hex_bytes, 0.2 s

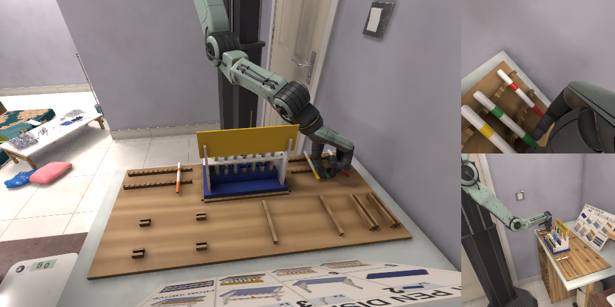R 289 452 478, 6 96 -27, 100 -5 4, 3, tips 20 41 149, 22 72 150, 8 53 89, -13 48 79. Base. Camera 489, -1 62 79, 100 1 0

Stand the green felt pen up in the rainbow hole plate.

800800800800800800FD48008158008007E6800800800800800800800800800800
